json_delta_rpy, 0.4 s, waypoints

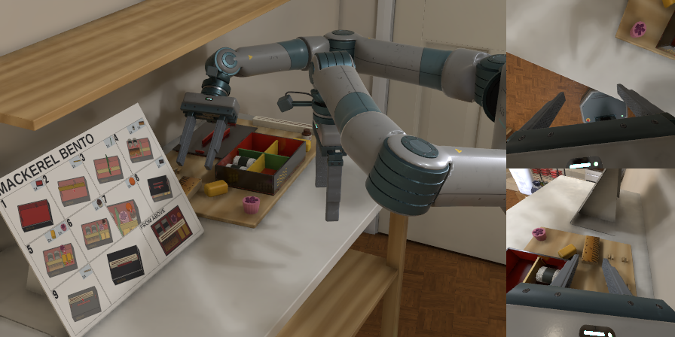R 773 -225 62, 29 70 -66, 92 -39 -1, 58. L 516 83 124, 0 0 -100, 0 -100 0, 128. Base. Camera 755 1481 880, -6 -90 -44, -100 7 0

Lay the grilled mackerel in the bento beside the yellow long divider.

{"right": {"position": {"x": 6.7, "y": 16.1, "z": -22.8}, "rotation": {"roll": -0.1, "pitch": -0.1, "yaw": -0.1}}, "left": {"position": {"x": 0.0, "y": 0.2, "z": 0.0}, "rotation": {"roll": -0.1, "pitch": -0.1, "yaw": 0.0}}, "base": {"forward": -0.1, "left": 0.0, "turn_left": 0.0}}
